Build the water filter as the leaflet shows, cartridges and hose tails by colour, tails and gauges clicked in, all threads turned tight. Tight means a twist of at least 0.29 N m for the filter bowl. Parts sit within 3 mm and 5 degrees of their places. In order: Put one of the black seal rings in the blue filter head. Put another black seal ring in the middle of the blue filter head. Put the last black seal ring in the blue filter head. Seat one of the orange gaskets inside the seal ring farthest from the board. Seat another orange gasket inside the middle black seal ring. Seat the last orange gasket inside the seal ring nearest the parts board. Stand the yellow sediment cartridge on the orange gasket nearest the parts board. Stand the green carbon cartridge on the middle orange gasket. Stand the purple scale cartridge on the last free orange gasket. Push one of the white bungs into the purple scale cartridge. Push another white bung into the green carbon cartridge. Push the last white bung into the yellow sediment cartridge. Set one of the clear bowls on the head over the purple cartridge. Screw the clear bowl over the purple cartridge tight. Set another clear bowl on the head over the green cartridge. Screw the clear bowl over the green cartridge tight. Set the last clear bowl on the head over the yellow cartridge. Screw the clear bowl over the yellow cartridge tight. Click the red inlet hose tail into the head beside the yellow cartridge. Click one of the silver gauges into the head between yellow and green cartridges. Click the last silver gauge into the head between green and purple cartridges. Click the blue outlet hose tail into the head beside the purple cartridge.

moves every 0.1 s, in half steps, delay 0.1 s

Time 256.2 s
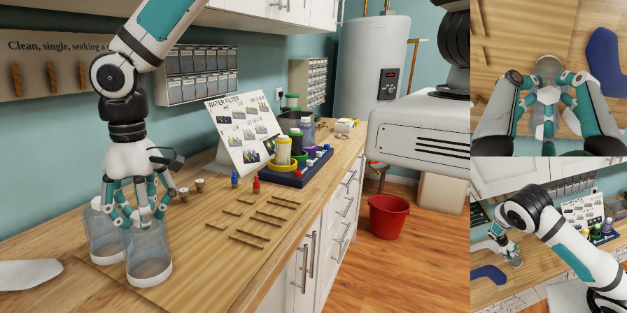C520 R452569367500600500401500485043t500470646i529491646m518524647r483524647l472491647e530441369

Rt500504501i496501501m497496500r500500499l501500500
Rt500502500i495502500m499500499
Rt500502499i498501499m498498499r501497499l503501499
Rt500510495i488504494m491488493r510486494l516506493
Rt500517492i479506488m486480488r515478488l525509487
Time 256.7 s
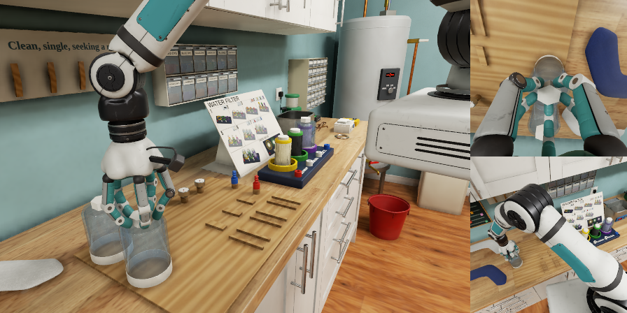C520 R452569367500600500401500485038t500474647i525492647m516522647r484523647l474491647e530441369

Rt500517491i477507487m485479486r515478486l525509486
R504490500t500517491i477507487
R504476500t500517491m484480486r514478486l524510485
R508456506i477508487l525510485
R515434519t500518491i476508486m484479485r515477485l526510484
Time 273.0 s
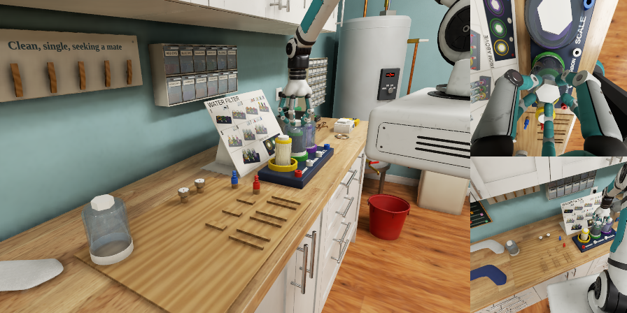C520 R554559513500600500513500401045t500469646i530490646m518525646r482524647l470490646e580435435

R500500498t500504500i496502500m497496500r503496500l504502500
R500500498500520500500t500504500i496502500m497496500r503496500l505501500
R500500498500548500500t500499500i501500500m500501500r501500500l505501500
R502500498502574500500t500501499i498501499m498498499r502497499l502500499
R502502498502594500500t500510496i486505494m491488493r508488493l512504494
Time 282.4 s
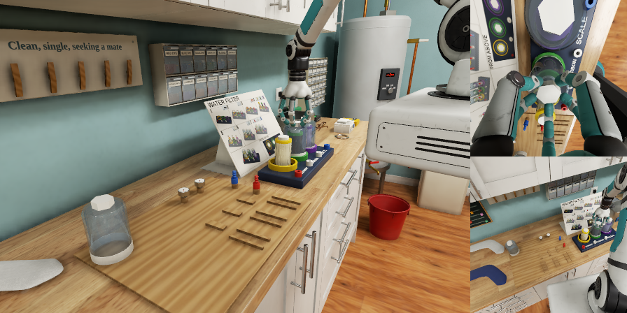C520 R554560513500600500514500401042t500471647i529491646m517523647r483524646l472491646e580436436

R502500496500556500500i496501500m498498500r503496500l504502500
R502500498500580500500i496501500m499500499r503496500l499500500
R502500498500596500500t500501500i500501500m498499499r500499500l501499500
R502500498500604500500t500509497i490504495m492490495r506491495l512502495
R502500500500604500500t500517492i480507488m486481488r512482488l523506488
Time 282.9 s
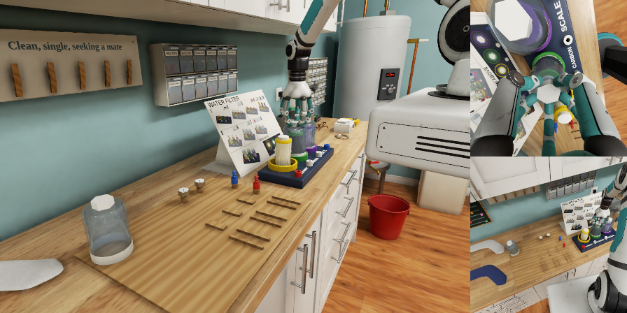C520 R554560513500600500458500409038t500471647i525491647m516521647r485522647l472492647e580436436

R502500500500604500500t500522488i472510482m482475481r517475481l531509481
R502498498500606500500t500520489i474509483r516476482l530508482
R502498498500606500500i474509484m482477482r515476483
R502496498500604500500
R502496498500604500500
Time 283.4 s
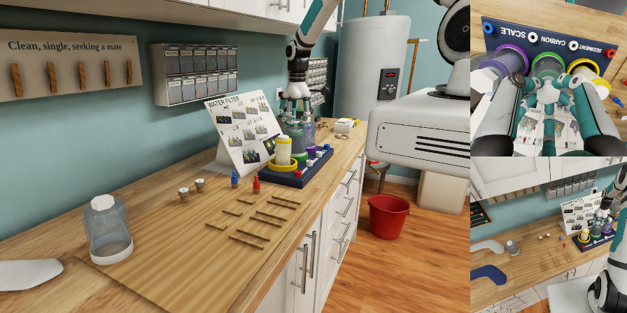C520 R554561513500600500401500486033t500474646i523492645m514518646r487521646l473493646e580436436

R502496498500604500500
R504496498500606500500
R504496496500606500500
R502496496500604500500
R502496496500604500500
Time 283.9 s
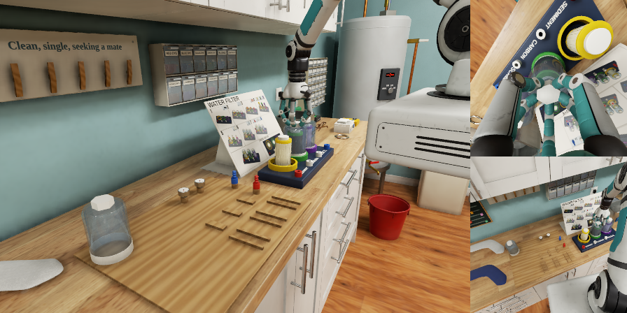C520 R554561513500600500434500575033t500474646i523492645m514518646r487521646l473493646e580436436

R502496496500606500500
R502496496500606500500
R502496496500604502500
R502496496500604502500
R502496496500604500500t500519490i475509485m481477482r514476484l530506483
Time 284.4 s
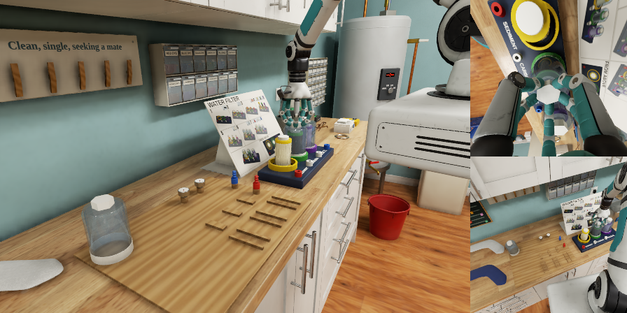C520 R554561513500600500527500596033t500474646i523492645m514518646r487521646l473493646e580436436

R500496496500604500500
R500496496500606500500
R500496496500606500500
R500496496500604500500
R500496496500604502500
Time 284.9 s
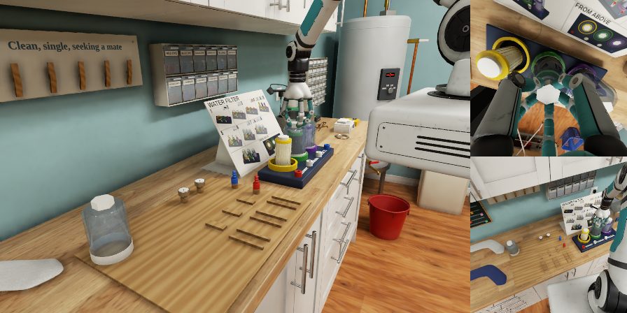C520 R554561513500600500595500530033t500474646i523492645m514518646r487520646l474493646e580436436

R500496496500606500500
R498496496500606500500
R498496498500604500500
R498496498502592500500
R498496498502576500500
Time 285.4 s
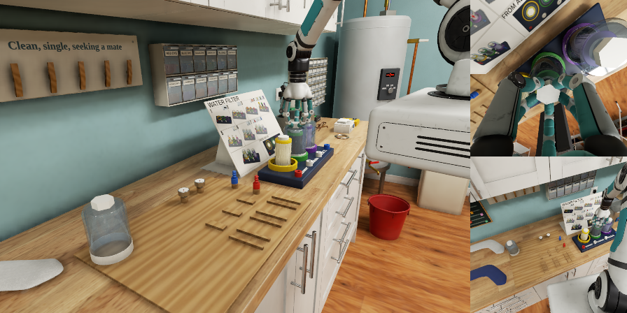C520 R554561513500600499577500437033t500474646i523492645m514518646r486520646l473493646e580436436

R500496498500548500500
R500496498500520500500
Ri476509485m481478482r513476484l529507483
Rt500518491i477509486m482479483r512477485l529507484
Rt500517491i478508487m482480484r512478486l528507485
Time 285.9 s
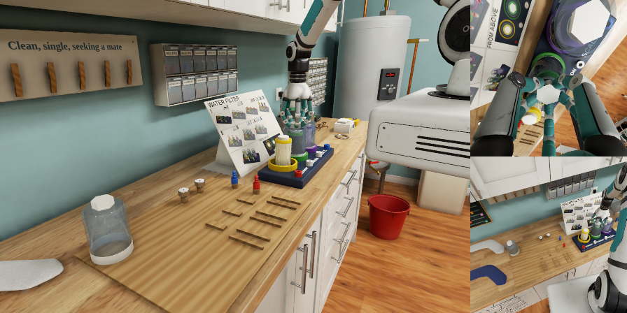C520 R554561513500600500548500412033t500474646i523492645m514518646r486520646l473493646e580436436

R498494500t500508497i489504495m492490494r506489495l513503495
R498492500t500499500i500499500m500499500r501500500l501500500
R498490500m501500500r500501500l499500500
R500488500i500500499m500500499
R500488500t500500499i500500499m500500499r500500499l500500499
R500490498t500498500i501500499m500500499r499500499l499499499
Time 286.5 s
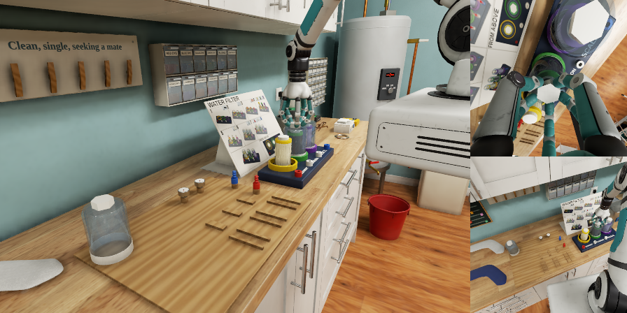C520 R554560513500600500548500412038t500473646i525492646m516521647r485523647l471493647e580436436

R500494498500480500500t500494500i506498500m503504499r496504499l495498499
R500496498500454500500i507498500m505507499r494505499l495497500
R502498498500428500500i506498501m504507500r496504500l497498500
R502500498500408500500t500498501m502504501r498502501l499499501
R502500498500400500500
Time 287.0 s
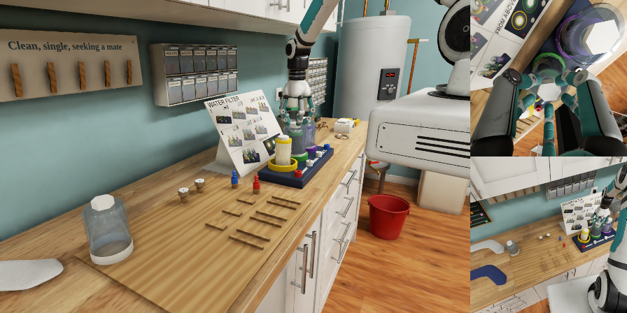C520 R554559513500600500573500432050t500467646i531490646m520526646r481527646l467490646e580435436

R502500498500398500500i501500501
R502498498500396500500l500499500
R502498496500396500500i501500500
R500498498500396500500
R500498498500398500500
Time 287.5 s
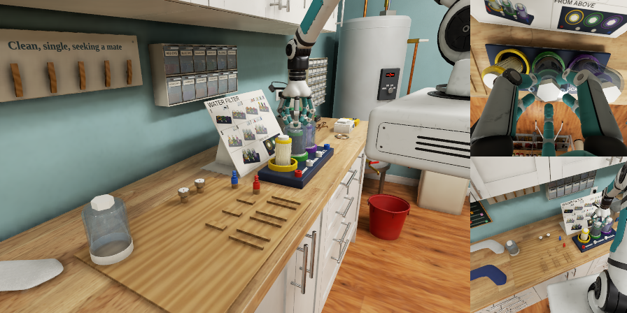C520 R554559513500600500597500522053t500466647i532489647m520528647r480528647l467489647e580435436

R502500498500398500500
R502500498500396500500
R502498498500396500500
R500498498500398500500
R500498498500398500500
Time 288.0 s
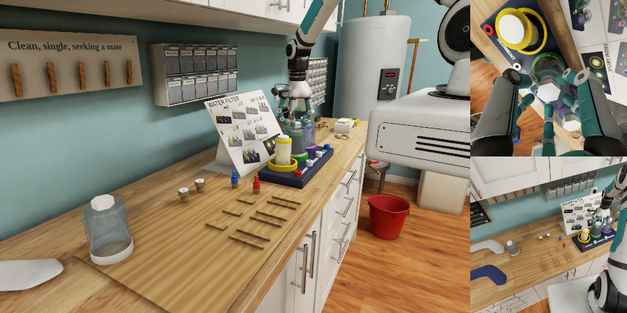C520 R554560513500600500536500593053t500466647i533489646m520528647r480528647l467489647e580435436

R502500498500396500500
R502498498500396500500
R502498498500398500500
R500498498500398500500
R500500498500396500500
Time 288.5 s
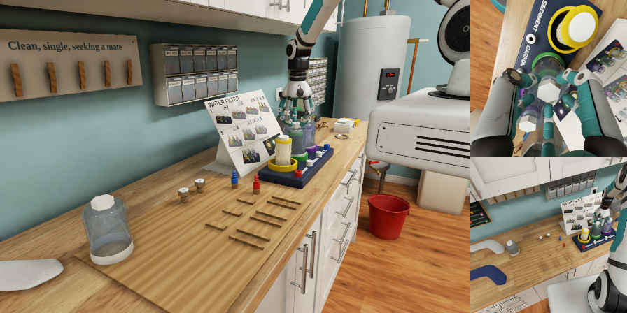C520 R554560513500600500442500582053t500466647i533489646m520528647r480528647l467489647e580435436

R502500498500396500500
R502498498500398500500
R502498498500398500500
R500498498502408500500
R500498498502424500500
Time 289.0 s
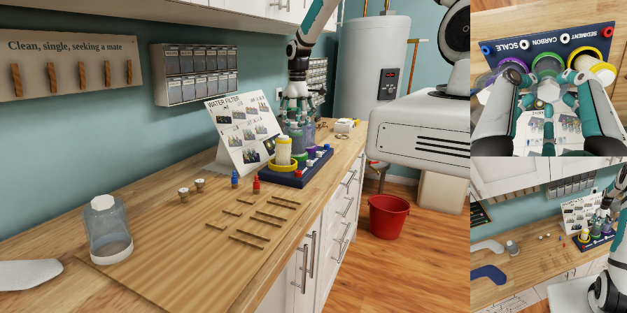C520 R554560513500600499400500498053t500466647i533489646m520528647r480528647l467489647e580436436

R502498498500452500500
hold
hold
R500500498500500500500t500501500r500499500l501500500
R500502498t500505500i496501500m498497500r502497500l504502500
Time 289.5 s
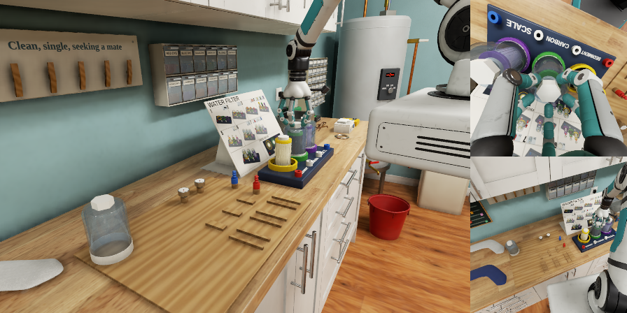C520 R554560513500600500408500461053t500466647i533489646m520528647r480528647l467489647e580436436

Rt500505500m497496500r503496500l505502500
R502500498t500505500i496501500m497496500r503496500l505502500
R502500498t500505500i496502500m497496500r503496500l505502500
R502502498500504500500t500505500i496502500m497496500r503496500l505502500
R500500498500528500500t500500499i496502500m497496500r503496500l505502500
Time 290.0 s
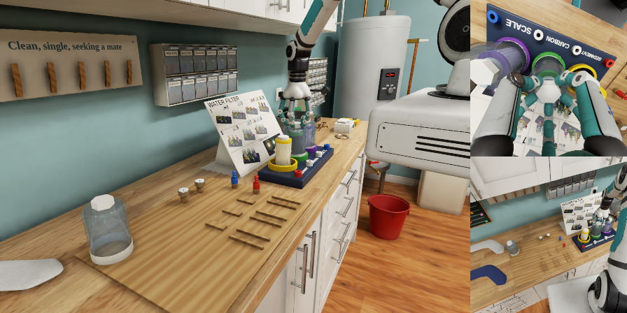C520 R554561513500600500408500461042t500472647i529491646m517524647r483523647l473491647e580436436

R500500498500554500500i500499500m497496500r503496500l505501500
R500500496500578500500t500503499i498500499m499498499r501499499l502500499
R500500496500594500500t500517493i480507490m488484490r511484490l519506489
R500500496500602500500t500530484i464513476m478471476r520471476l535511475
R500500498500604500500t500536475i456515463m473464463r526464463l543513462
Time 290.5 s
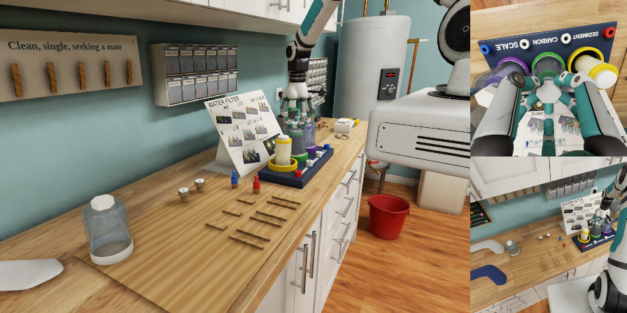C520 R554561513500600500401500516035t500473647i526491646m515520647r486520646l476493647e580436436

R500498498500602500500i457513464l542513463
R500498498500602500500t500534476i457511465m475464464r525465465
R500496498502602500500l541513464
R500496498502602500500
R498496498500604500500
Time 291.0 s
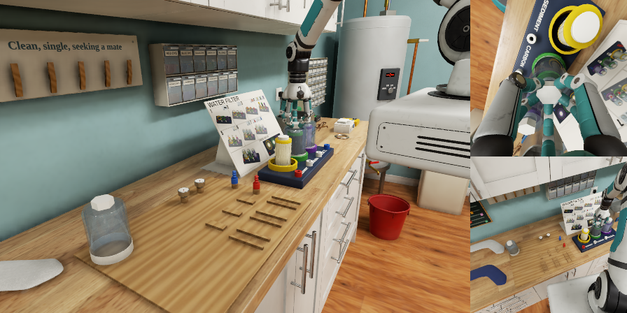C520 R554562513500600500458500591032t500475646i525494645m514520646r486519645l478493645e580436436

R498496498500604500500
R500496498500602500500
R500496500502602500500
R500496500502602500500i457509465m476463464
R500496500500602500500
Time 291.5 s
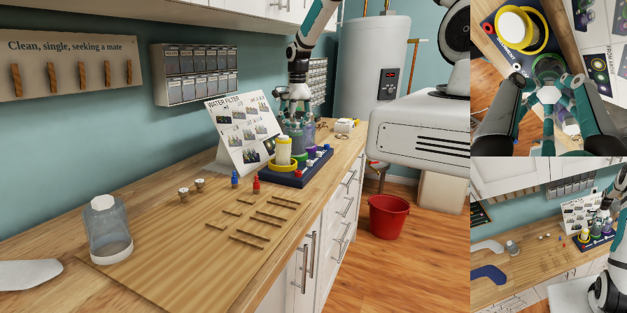C520 R554562513500600500551500586032t500475646i525494645m513520646r486519645l478493645e580436437

R500496500500598500500
R500496500500582500500
R500496500500560500500
R500496500502530500500
Rt500534477l541510465
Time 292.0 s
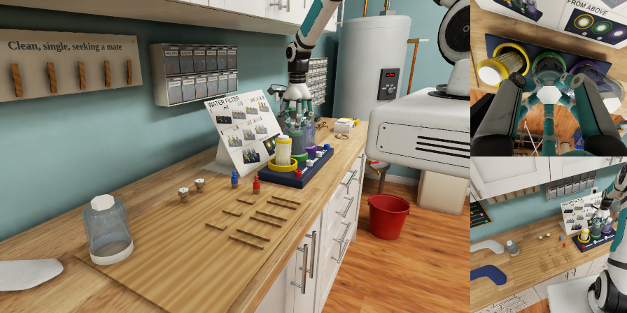C520 R554562513500600499597500523033t500475646i525493645m515520646r488520645l478494645e580436437

R500496502500502500500
hold
hold
R500496502500520500500
R500496502500536500500r522464466l541508466
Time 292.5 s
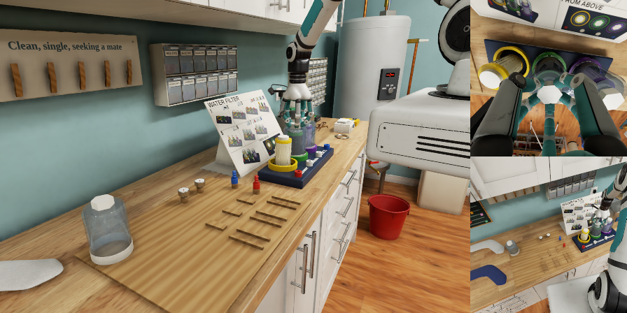C520 R554562513500600500598500520033t500475646i525492646m516519646r488520645l478495645e580436437

R500496502500528500500
Ri456513465m470466464r519463467l541505467
hold
Ri457515464m469467464r517462467l542502466
R502496504500506498500
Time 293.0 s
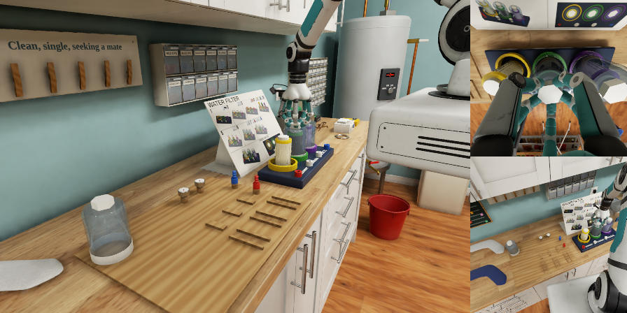C520 R554562512499600500600501503033t500475646i525490646m518518646r491521645l479497645e580436437

R502496504500514498500
R500496502500520500500t501535476i457516464m468468464r516461467l542501466
R502496502500516500500
Rt501535476i458518464m467469464l543498465
Rt501535475i460519465m467470465r515460467l544496465
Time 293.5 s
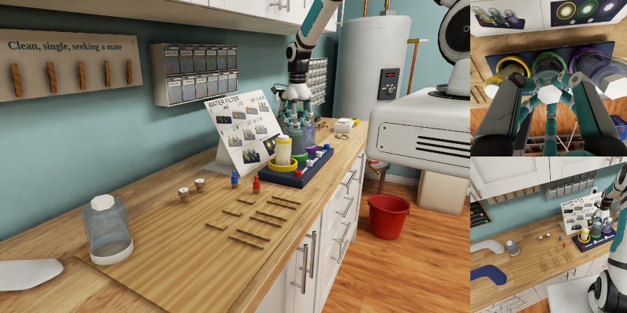C520 R554562513500600500600500494033t500475646i523488645m518517645r491521645l478498645e580436437

hold
Rt501528483i467517476m475473475r515466475l539499473
R500494502500500500500t500510495i488507494m489491494r505488494l514500494
R500492502500496500500t500499500i499500500m499500500r500500501l500500501
Ri501500500m500501500r499500500l500499500
R500490500r500500499l501499499
R502480498t500500499m500500499l501499498
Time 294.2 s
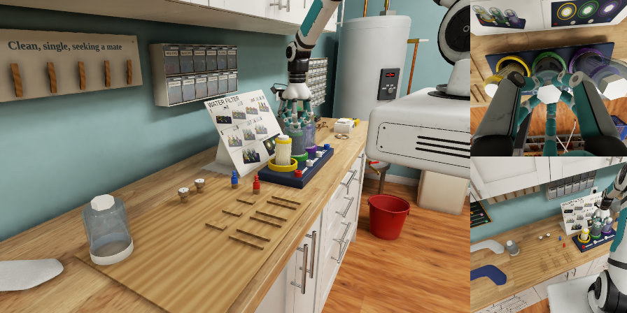C520 R554561513500600499600500496037t500472646i525488646m519518646r490524647l474498647e580436437

R500466498t500498499i502499499m501501499r499501498l500499498
R494448492t500493500i507499500m503506500r494505500l494495499
R487438481i507500501m502508501r492505501l492494501
R470444464500496500500i506501501m501507501r492504502l493494502
R451460445500492500500m500505500
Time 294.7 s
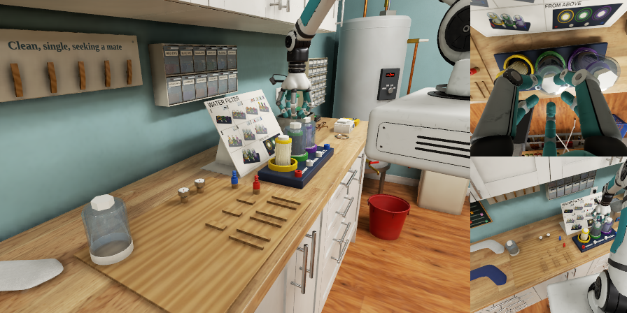C520 R552551511500600500600500496048t500467646i530488646m521523646r485527646l470494645e581431432

R438476431500476500500m500503500r497501500l498498500
R430490422500458500500i501501500r498500500
R426498420500440500500l500499500
R426500420500426500500
R430502422498414500500
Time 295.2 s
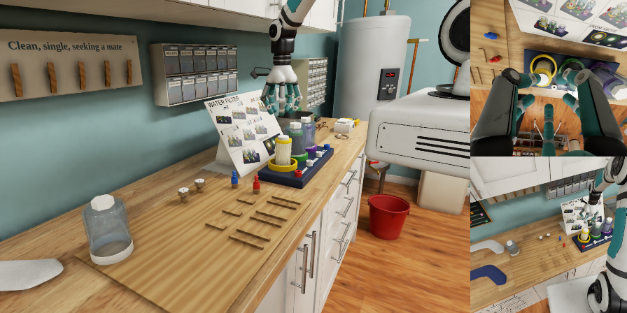C520 R535546493500600501596500527054t500465646i533489646m521528646r480528646l467490646e575423420

R432504424498408500500
R436506428500406502500
R438506433500406502500
R439506435498406500500
R439506435498406500500
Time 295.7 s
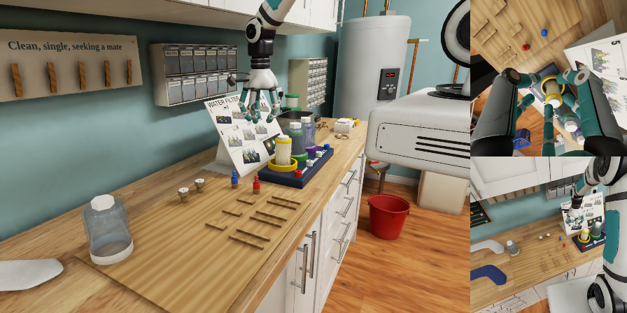C520 R516547473500600501542499591054t500465646i533489646m521528646r480528646l467490647e568421412

R439506435500406500500
R438506433500406502500
R436506430498406502500
R436506430498406500500
R432508426500408500500
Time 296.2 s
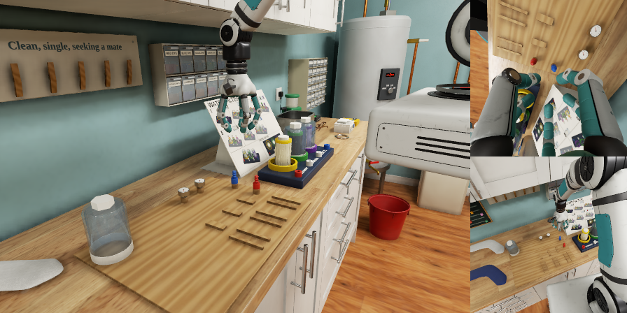C520 R498549454500600500455500589054t500465646i533489646m521528646r480528646l467490647e560422405

R428508424500412502500
R428506422500422502500
R428506422500432500500
R428506424498442500500
R426506424498452500500
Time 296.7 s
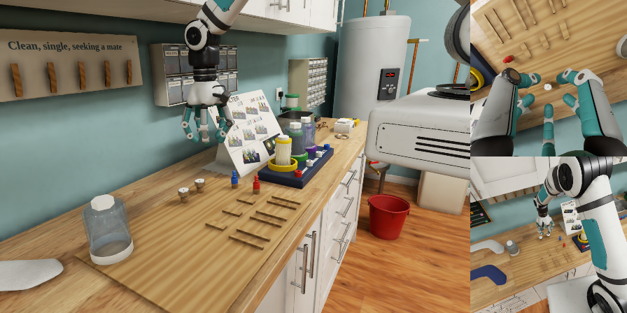C520 R477552434500600501405500531054t500465646i533489646m521528646r480528646l467490647e549426398

R426506424500464502500
R428506422500472502500
R428504422498480502500
R426504424498486502500
R428504424500492502500
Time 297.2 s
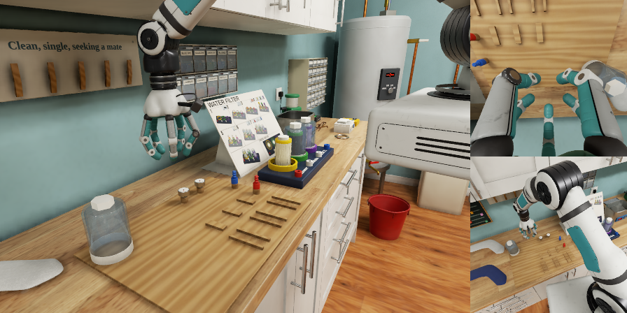C520 R456554412500600500400500498054t500465646i533489646m521528646r480528646l467490647e538434390

R428506424
R428504424
R430504428
R441504439
R455502449
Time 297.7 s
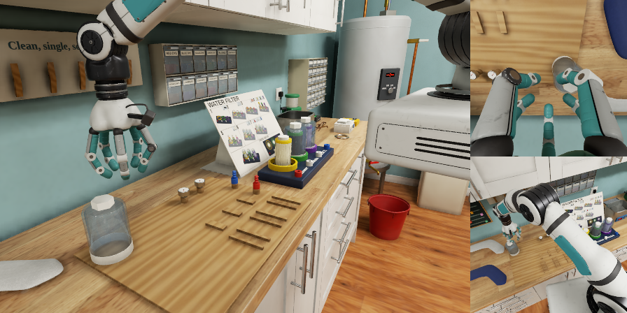C520 R435556391500600500400500495054t500465646i533489646m521528646r480528646l467490647e526447381

R470500466
R483498479
R494498492
R500498498
hold
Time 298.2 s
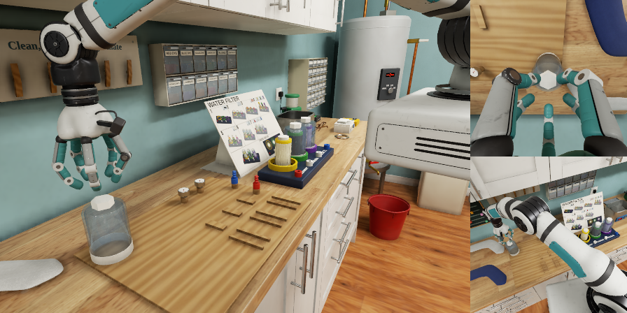C520 R426557383500600500400500495054t500465646i533489646m521528646r480528646l467490647e521455377

hold
hold
hold
R506496502
hold
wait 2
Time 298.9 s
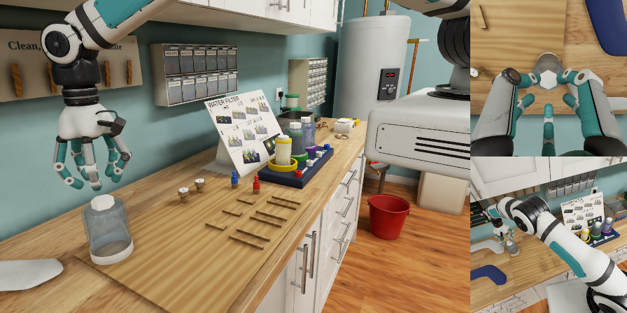C520 R426557383500600500400500495054t500465646i533489646m521528646r480528646l467490647e522455377

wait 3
R504504500500496500500
R504510502500492500500
R504514502500490500500
R502516500500488500500
R502520500500490500500
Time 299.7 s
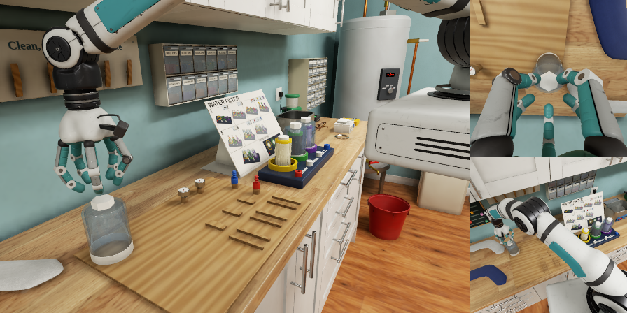C520 R427559383500600500401500490054t500465646i533489646m521528646r480528646l467490647e521456377

R504524500500492500500
R506530500
R504532500
R502526500
R504516500
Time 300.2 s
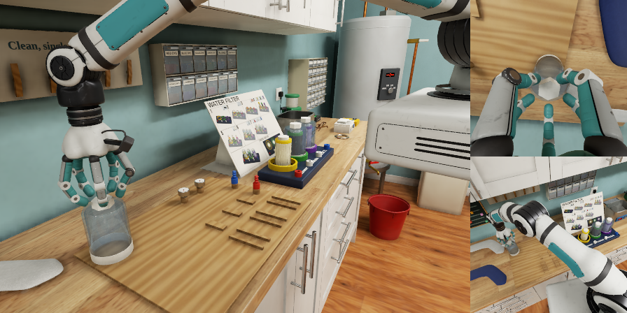C520 R426567383500600500401500484054t500465646i533489646m521528646r480528646l467490647e519461377

R504504500
hold
R504498500
hold
Rt500501500i499500500m499499500r501499500l502500500
Rt500504500i496501500m497497500r503496500l505501500
hold
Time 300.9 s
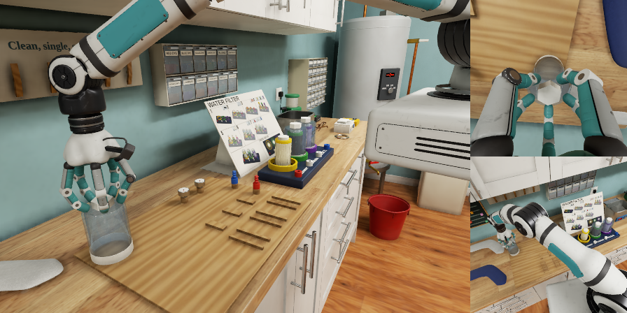C520 R426569383500600500401500484053t500466646i533489646m521528646r480528646l468490647e519462377

Rt500504500i496501500m497497500r503496500l505502500
Rt500504500i496501500m497496500r503496500l505502500
Rt500504500i496501500r503496500l505502500
Rt500504500i496502500m497496500r501498500l505502500
Rt500504500i496502500m497496500r499500500l500500499
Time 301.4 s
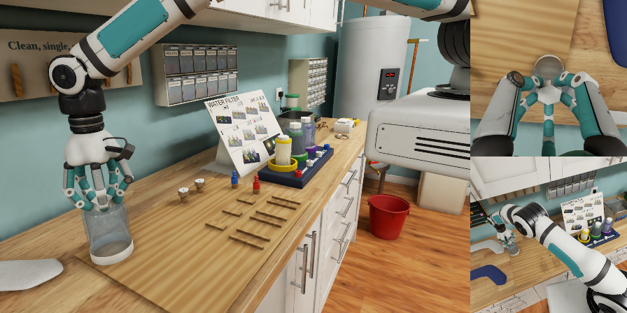C520 R426569384500600500401500484040t500472646i527491646m517523646r484523647l474492647e519462377

Rt500499500i498501500m500501500l499500499
Rt500507497i489503495m493490495r508488494l513505494
Rt500514493i480506489m488482489r515480488l524508488
Rt500516492i478507487m486481487r515480487l525508487
R504494500m486482488l523508488
R504482500m486483488r512480488
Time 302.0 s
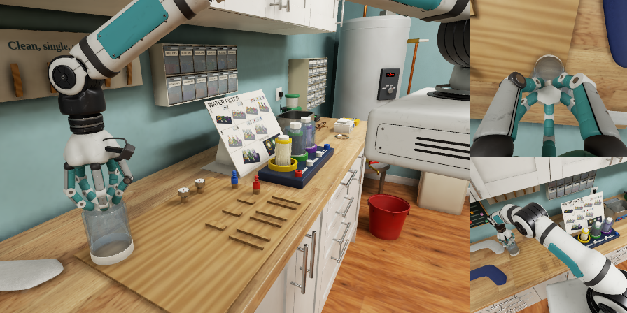C520 R426570383500600500401500484035t500475646i524492646m515520646r486522646l476491646e519462377

R504468500i480508489l522509488
R514452505
R527440511t500515492i478508488m486482488r513479487l524509486
R549440525t500518490i476509485m484479485r515477484l527510483
R570454536t500520489i473509483m483477483r516474482l530511481
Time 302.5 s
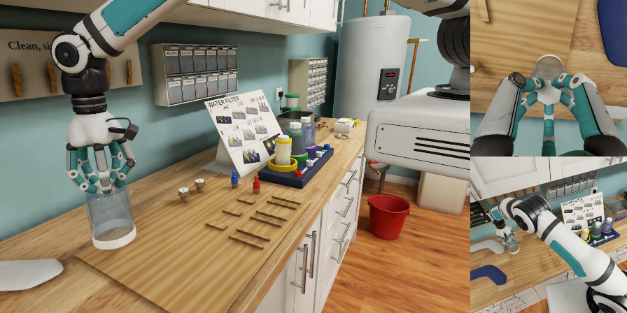C520 R430559385500600500401500484035t500475646i524492646m515520646r485521646l476491646e522454378

R584468545i472510482m482476482r517473481l531512480
R591476549500502500500t500520489
R593480551
R591482553500504498500
R589480557
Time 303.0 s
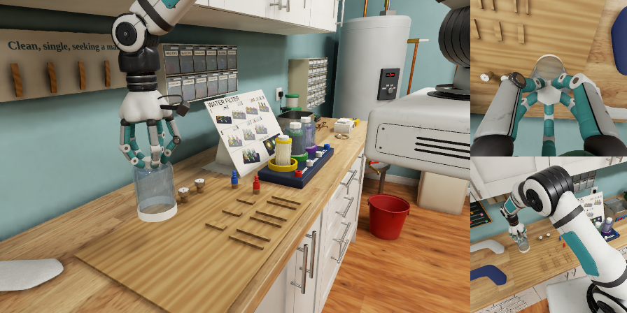C520 R453552398499600500401499485034t500476645i523492645m515520646r485521646l477491646e536434383

R587480559500504498500
R585476561500504500500
R583474563500504500500
R581470564
R579470566500504498500
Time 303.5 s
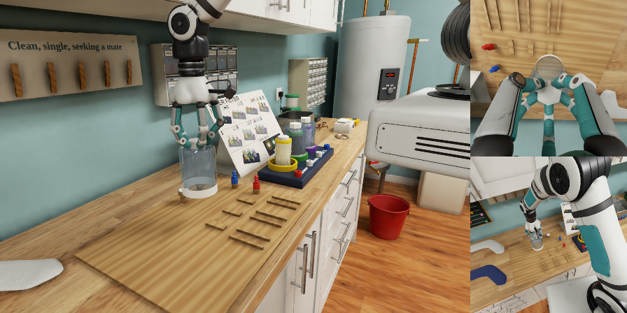C520 R476547415499600500401499489034t500476645i523492645m515520646r485521646l477491646e551422388

R576468568l530513479
R574466570502504498500
R572464572
R570464574500502500500r516472480
R568466576500502500500
